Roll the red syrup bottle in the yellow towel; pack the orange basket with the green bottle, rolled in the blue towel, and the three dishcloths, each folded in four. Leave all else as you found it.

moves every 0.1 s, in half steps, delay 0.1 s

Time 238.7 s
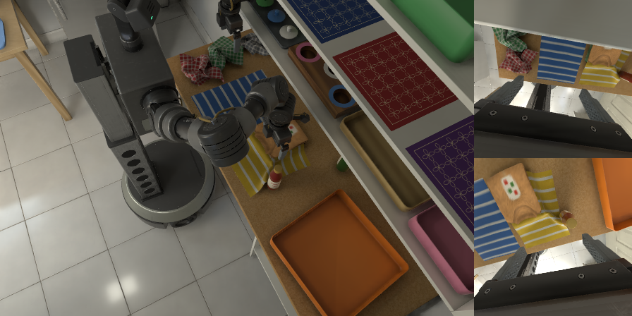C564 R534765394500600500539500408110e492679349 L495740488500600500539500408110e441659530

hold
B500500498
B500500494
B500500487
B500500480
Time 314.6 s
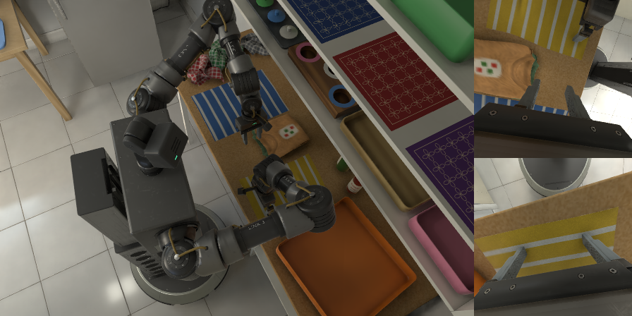C564 R528830363500600500456500590110e555725321 L518796414509598481411499454049e487703478

R498506476499494502500
R499506482499494502500
R500506487
hold
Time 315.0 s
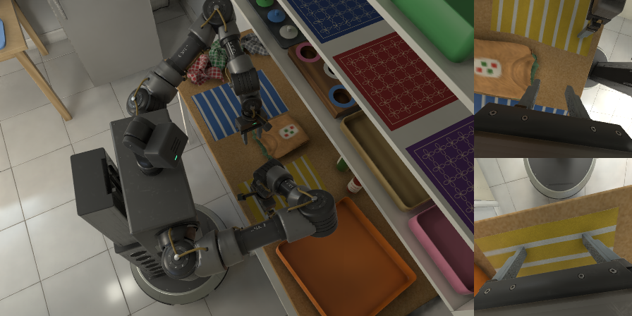C564 R527830360500600500453500588110e556725319 L518796414509598481411499454049e487703478

hold
hold
R504490495499500502497
R505476496500500500493
R512462501504500495500
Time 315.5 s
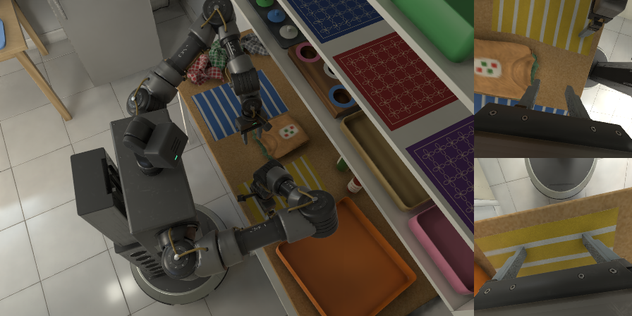C564 R528829359500600500452500588103e556723318 L518796414509598481411499454049e487703478

R518458506507498488497
R532458507512496481500
R548462509515496476496
R564466505518494473500
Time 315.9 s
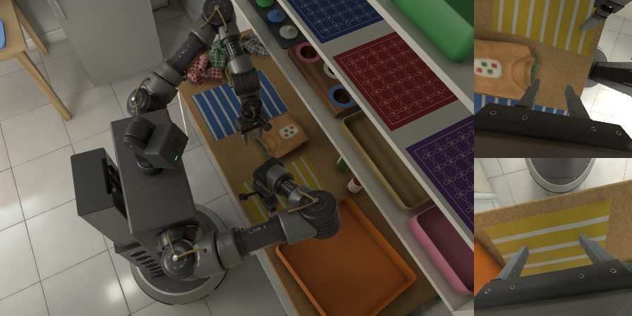C564 R531822360507600504451500587100e555718316 L518796414509598481411499454049e487703478

R574470505516494472497e500474470
R580472503516494472500e502482464
R586474505516496472497e506490455
R588478503518496473500e510502447
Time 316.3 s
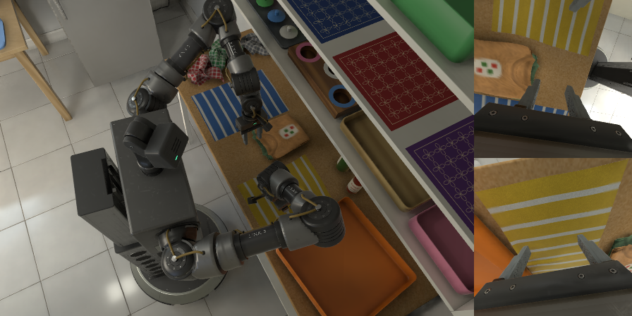C564 R546815361525595516447500585093e555712310 L518796414509598481411499454049e487703478

R589478505518494473497
R589480505518494473500
R584482508516496475500
R583482510515496476500
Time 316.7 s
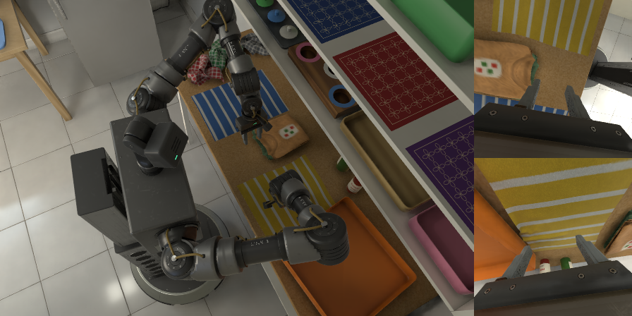C564 R563811362541587528444499583087e557714298 L518796414509598481411499454049e487703478

R586480512516496479495
R590482510514496481500e505526444
R593484510516496479500e504530448
R594484511516496479500e503534452
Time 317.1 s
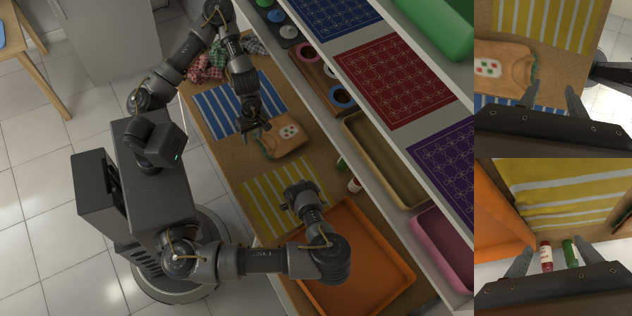C564 R581807364552577538442500581082e559719287 L518796414509598481411499454049e487703478

R596486512516496479496e504540458
R592488511514496481500
R582490511512496484500
R564492511511498488500
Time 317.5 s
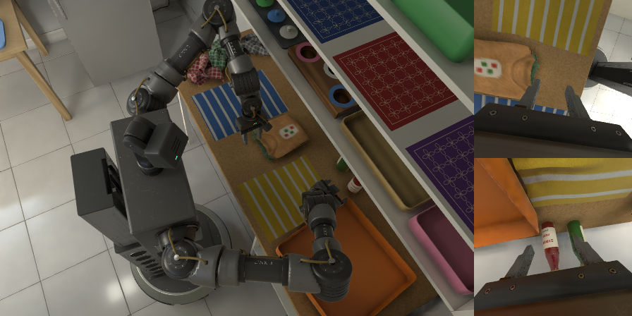C564 R602804367562563547440500580078e560728278 L518796414509598481411499454049e487703478

R546494509509498492500
R522498507
R508498503502498497500
hold
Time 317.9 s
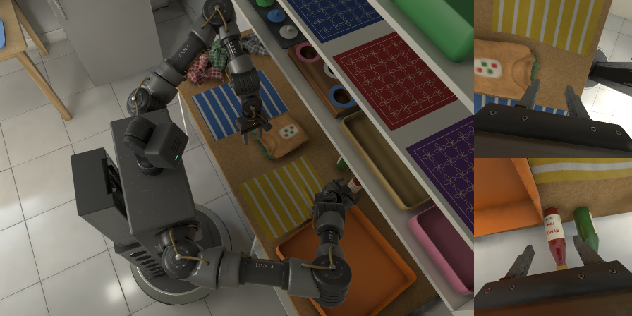C564 R610803368564558550439500579078e560731277 L518796414509598481411499454049e487703478

hold
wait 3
R499500502
hold
R499500502
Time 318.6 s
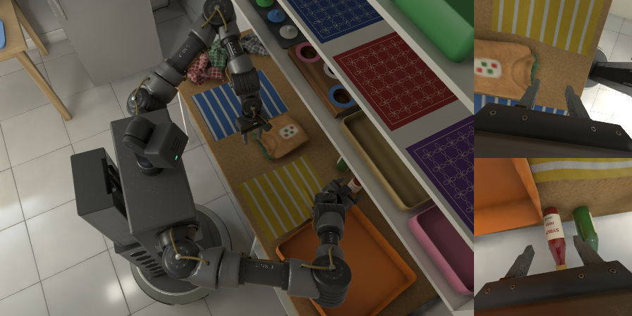C564 R610803368564558550438500579078e560731277 L518796414509598481411499454049e487703478

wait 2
R506504505
R512510511500500500497
R521518518
R528524523
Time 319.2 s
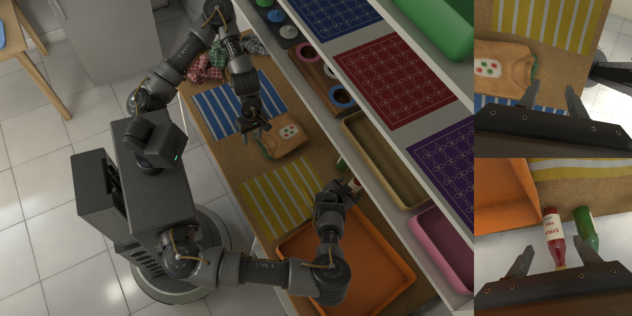C564 R612805370564558550438500579075e561733280 L518796414509598481411499454049e487703478

R534528531
R538530533e507526548
R536530532e505526546
R532526527e504524541
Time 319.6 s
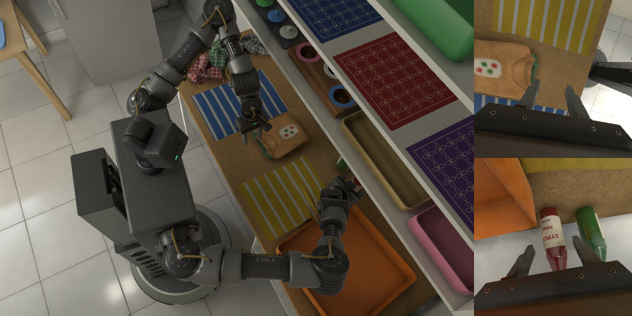C564 R619810376564558550438500579075e562738288 L518796414509598481411499454049e487703478

R524520521501500498497
R518514513
R508508506
hold
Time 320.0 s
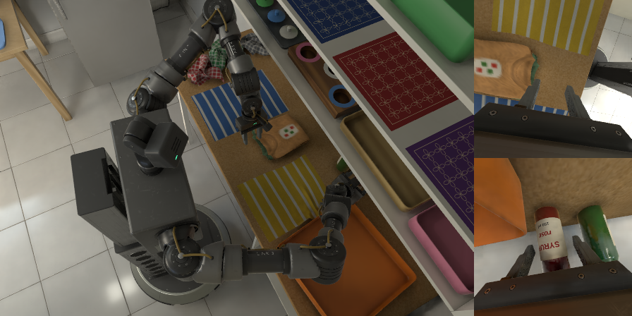C564 R624814380564557551438500579072e562741293 L518796414509598481411499454049e487703478

R500498500
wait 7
R501498498
hold
hold
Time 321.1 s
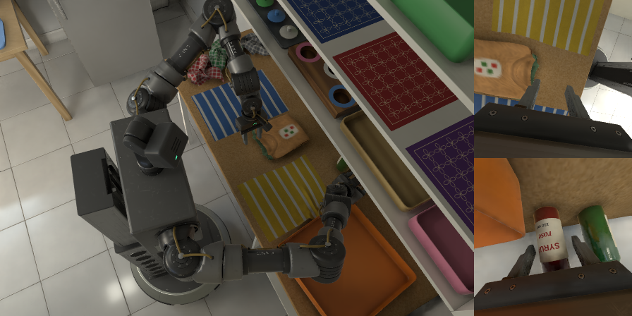C564 R624814380565557551438500579072e562741293 L518796414509598481411499454049e487703478

hold
R500500500500500500460
R500500500500500500460
R499500502500500500460
R499500502500500500460
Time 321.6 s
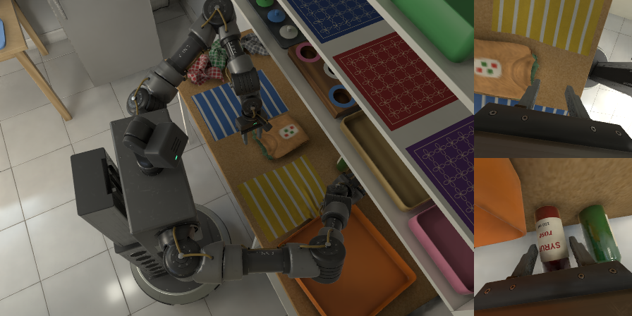C564 R624814380565557551438500579048e562741293 L518796414509598481411499454049e487703478

R500500500500500500490
R500500500500500500490
R500500500500500500490
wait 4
R494480498
R488462496500502503500
R479448492502506507500
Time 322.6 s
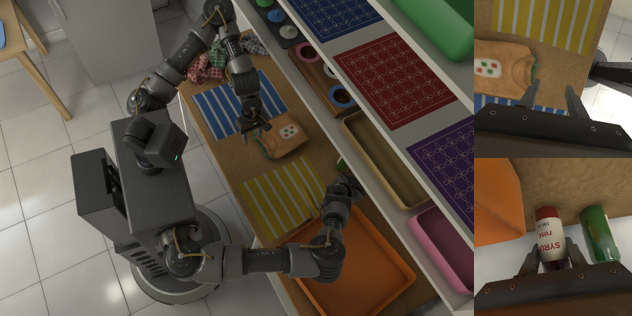C564 R623813379565557550439500579047e562739291 L518796414509598481411499454049e487703478

R463454490504512515500
R446462489505518524500
R432468491506524529500e496460499
R423478492506526532500e495462506
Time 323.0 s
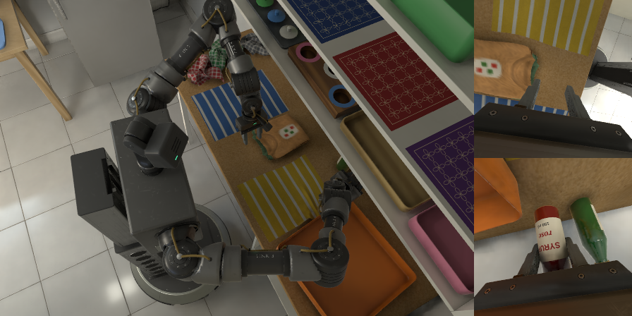C564 R615804377562564546447491584047e561732289 L518796414509598481411499454049e487703478

R419482494506526532500e496468512
R424492495508526533500e496474515
R432496497506526532500
R438502496508526533500
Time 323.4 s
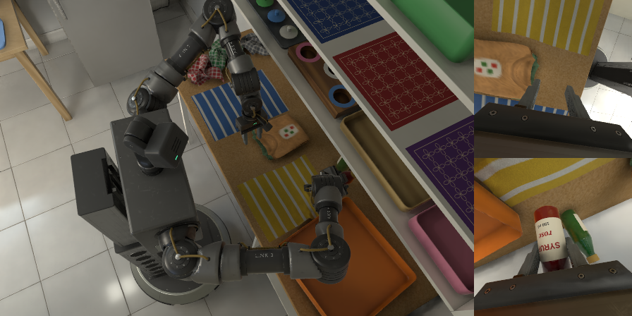C564 R600802376554574539466476591047e560726291 L518796414509598481411499454049e487703478

R441502498508526533500
R444502498506526532500
R444500501506524532500
R444500501508524533500
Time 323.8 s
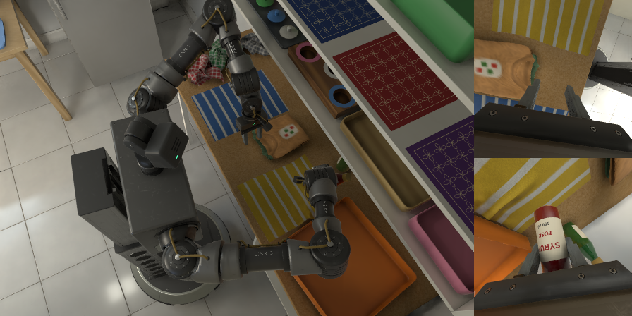C564 R590803376544583535486468594047e560725293 L518796414509598481411499454049e487703478

R447502500506526535500
R449502501508526533500
R452502501508526533500
R450500500506526532500
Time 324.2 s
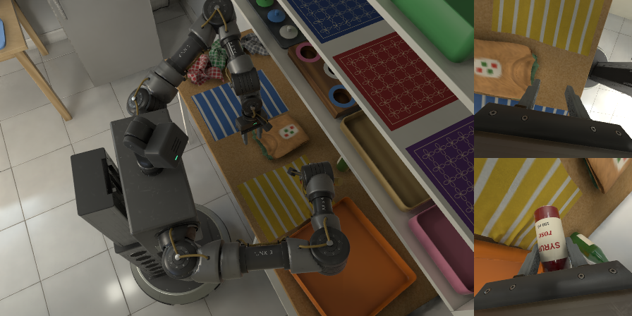C564 R579803376530590533511463592047e560725294 L518796414509598481411499454049e487703478

R453500500506524532500
R454500498508524533500
R455500496508524533500
R455502494508526533500e501510486
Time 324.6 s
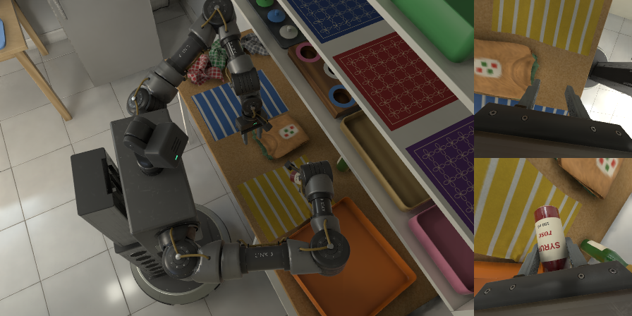C564 R569804376513593533538464585047e561729292 L518796414509598481411499454049e487703478

R454504495506524532500
R454506495506524532500
R452510494506524532500
R453516492508526533500
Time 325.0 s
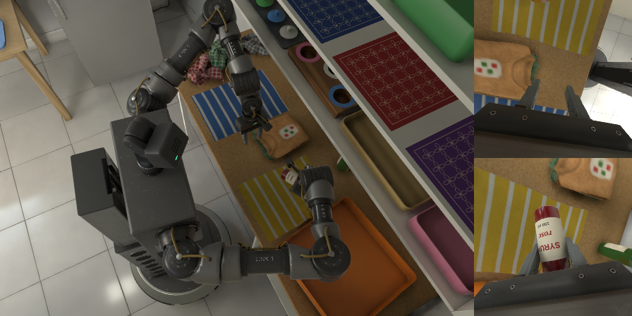C564 R561805375500593536557471577047e561731290 L518796414509598481411499454049e487703478

R456520492508526533500
R459522494508524533500
R464526495506524532500
R468530499507524530500
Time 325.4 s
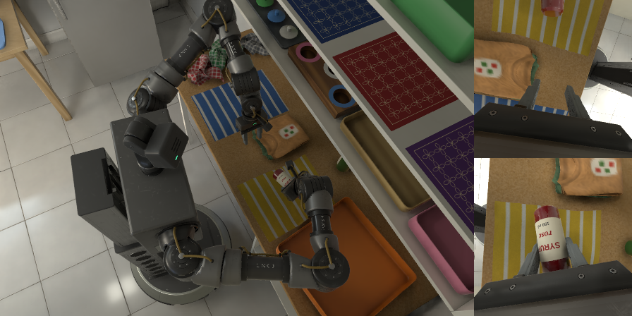C564 R551810373484589543577484562047e561742282 L518796414509598481411499454049e487703478

R476534499507524530500
R484540498508520526500
R491544498506516519500
R497548500
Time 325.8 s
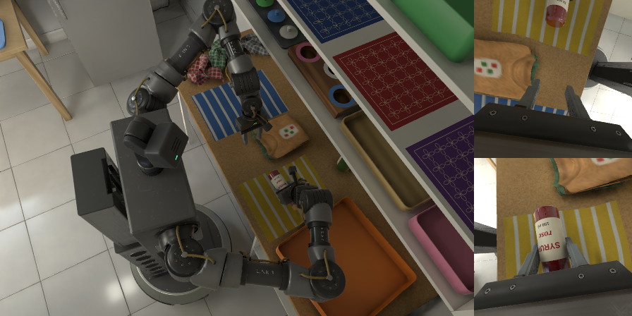C564 R547816373475583549587497550047e560750278 L518796414509598481411499454049e487703478

R499546502
R500530500499500502500
R500510500
R498498499500500500500
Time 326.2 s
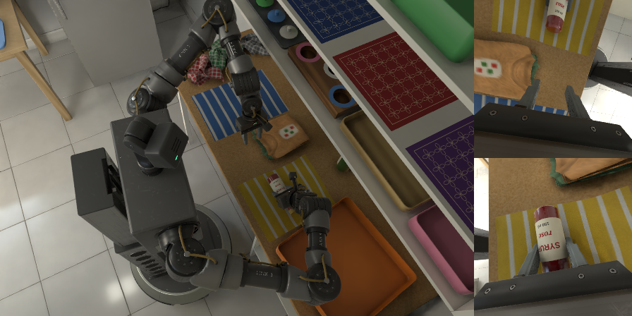C564 R547825373473582551589500547047e559758278 L518796414509598481411499454049e487703478

hold
hold
R500500500
R500502500
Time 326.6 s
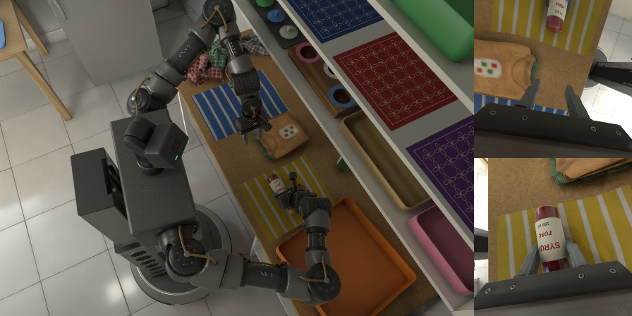C564 R546825373473582551589500546047e559758278 L518796414509598481411499454049e487703478

R500504500
R500504500
R498504499
R498504499
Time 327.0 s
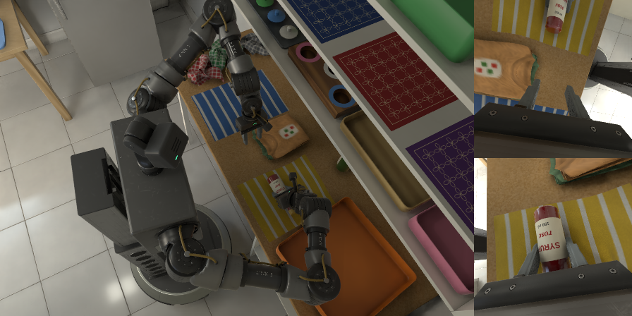C564 R547826373473582551589500547047e559758278 L518796414509598481411499454049e487703478

R500502500
R500502500
R500502500
hold
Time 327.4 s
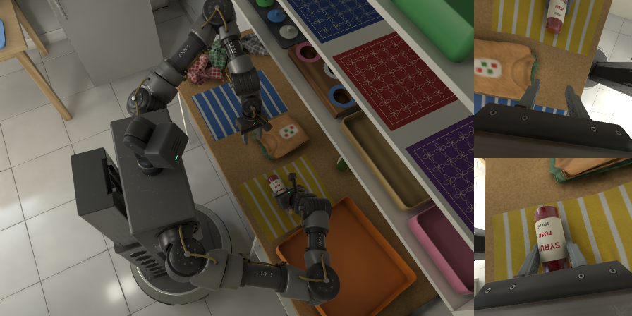C564 R546827373473582551589500546047e559759278 L518796414509598481411499454049e487703478

R500498500
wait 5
R500498500500500500507
hold
R498500499500500500514
R498500499500500500504
R500500500500500500510
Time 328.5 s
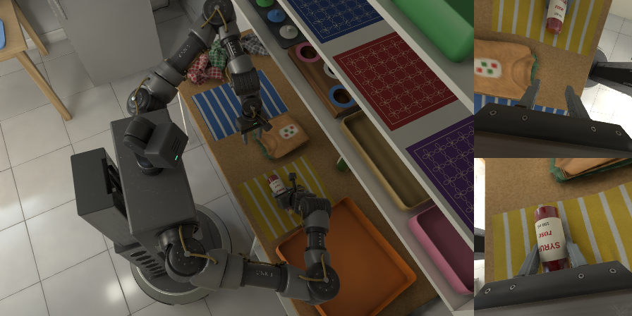C564 R546827373473582550589500547047e559759278 L518796414509598481411499454049e487703478

hold
R500500500
hold
R498500499500500500505
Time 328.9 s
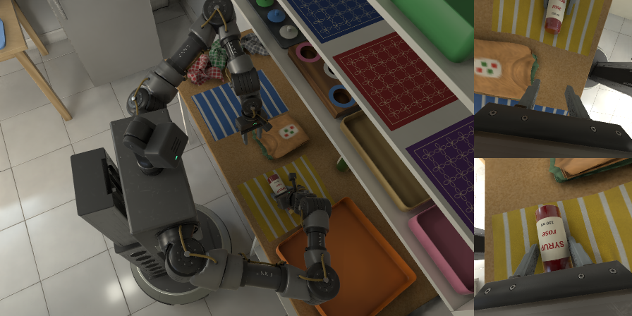C564 R547827373473582550589500547057e559759278 L518796414509598481411499454049e487703478

hold
hold
hold
hold
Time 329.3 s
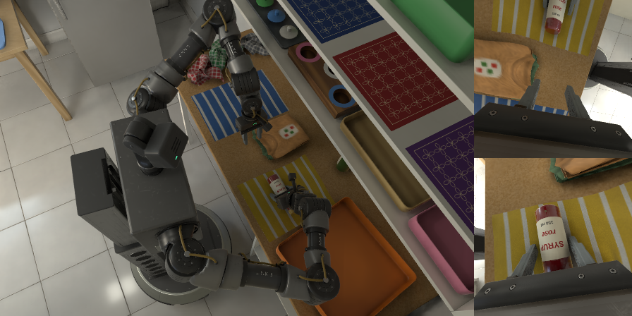C564 R546827373473582550589500547062e559759278 L518796414509598481411499454049e487703478

hold
R500488500 L496504489
R501478498 L491508476502500501500
R502464497 L486514459504500501500
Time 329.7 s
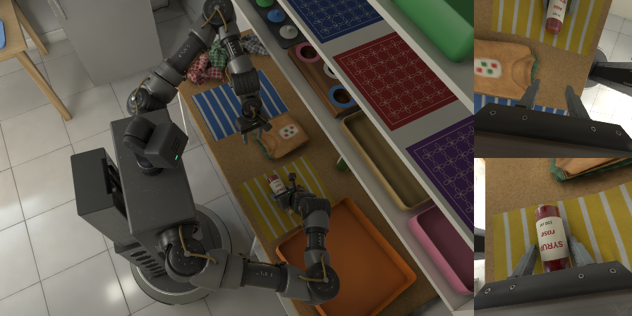C564 R546826373473582550589500547062e559758278 L518796413509598481411499454049e489703477

R504458495 L483518447506500502497
R504454491 L483522440506498502500
R506456489500500500497 L486524439508498503496
R503470482494500498500 L491526443508500503500
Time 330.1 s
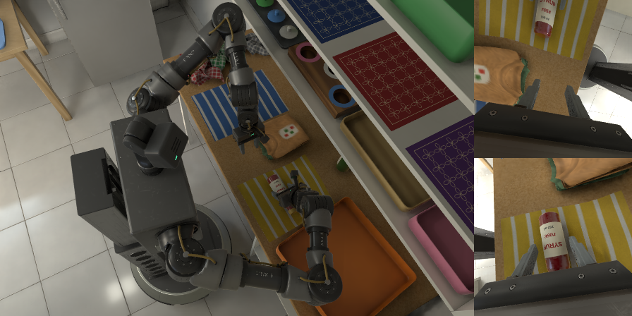C564 R547818372473582551589500546062e560753276 L515800403508599486412500453045e499703464

R502482477488500493495 L497526448508500503500
R497490468483500490500 L502526451506500505500e541508428
R493494460478500489500 L504526455506500505497
R486496449477500488500 L505526456508500503500
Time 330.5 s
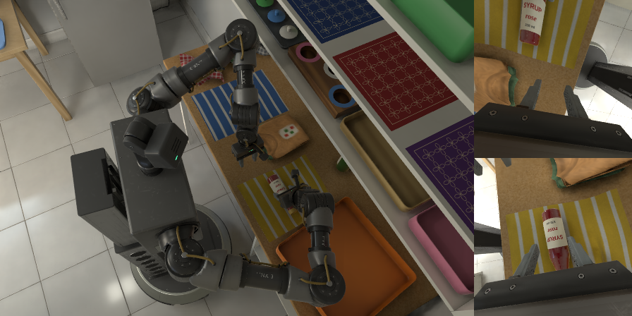C564 R547814367478587543589500546057e560747276 L514806392504599491412500453042e508705449

R481498443477498488495 L505526456508500503500
R477498438477498488500 L506526459508500503500
R475498436476500489500e500460503 L506528462506500502500
R476498442474500488500e502452514 L504530468506500502500
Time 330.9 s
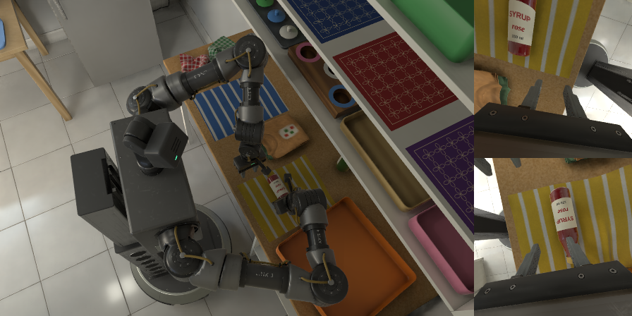C564 R543814355485595529588499547052e560740275 L515811384502600496412500453042e514709437

R477502445475498486493e501442518 L503534472508500503497
R480516450477498488500e500452527 L501540476
R482526454478500489497e500462533 L502540477
R483546460479500492500e503488542 L500544480
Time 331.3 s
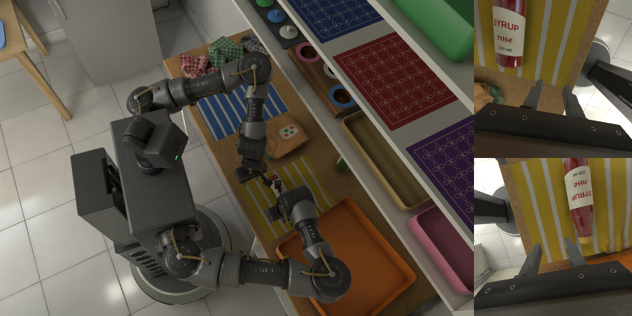C564 R540815345493599515588499547045e560732278 L516817379500600500412500453039e517713429

R485556466482500491500e505496544 L500542483
R489550474488500493500e504504535 L500534490
R492538481491500496500 L499524492
R494520491494500498500 L498512496
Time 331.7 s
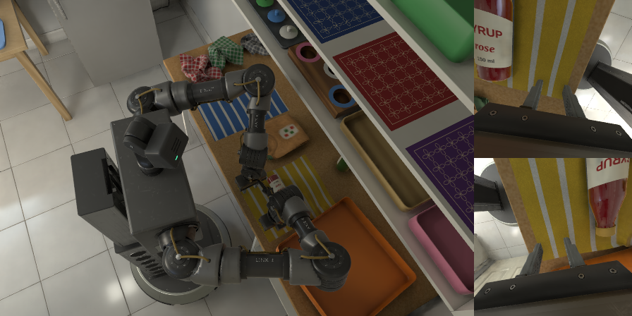C564 R537825338499600502588500547042e561731287 L516826375500600500412500453039e520721424

R497508498497500498497
R500500500498500499497
R500498500500500500500
hold
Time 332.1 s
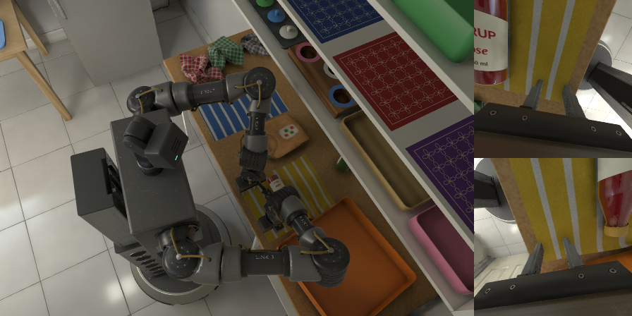C564 R536827337500600500588500547039e561732289 L516827375500600500412500453039e520722424

hold
hold
R500506500 L500504500
R500510500 L500510500
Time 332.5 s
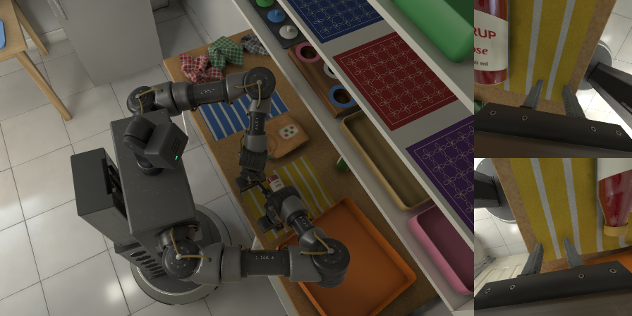C564 R536827337500600500588500547039e561732289 L516827375500600500412500453039e520722424

R500514500 L498514499
R500512500 L498512499
hold
R500502500 L500502500
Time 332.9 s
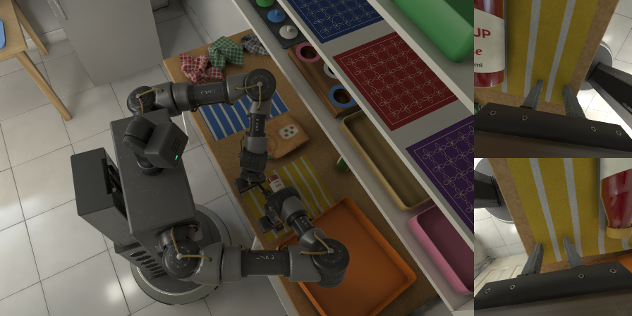C564 R536829337500600500588500547039e561734289 L516829374500600500412500453039e520724424

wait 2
R500500500
R500502500 L498502499
R499504502 L498504499
R499506502 L500506500
